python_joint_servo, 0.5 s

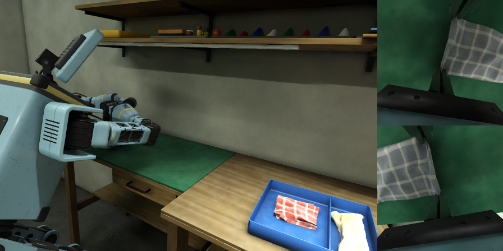R joints 108 11 -75 100 76 -100 88, 461 23 42, 4 7 -100, -5 -100 -7, 3. L joints 120 4 -87 63 86 -97 -124, 585 16 41, -5 8 -100, 5 100 8, 3. Torso joints 323. Base. Camera -426 -947 513, 85 46 -27, 49 -87 5
right.servo_j([1.887, 0.195, -1.308, 1.753, 1.319, -1.745, 1.538])
right.gripper.move(0.003)
left.servo_j([2.095, 0.074, -1.513, 1.106, 1.506, -1.694, -2.157])
left.gripper.move(0.003)
torso.move(0.323)
base.move(0.000, 0.000, 0.000)

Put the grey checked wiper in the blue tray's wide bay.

right.servo_j([1.910, 0.192, -1.311, 1.755, 1.337, -1.748, 1.533])
left.servo_j([2.105, 0.076, -1.504, 1.101, 1.520, -1.711, -2.152])
left.gripper.move(0.005)
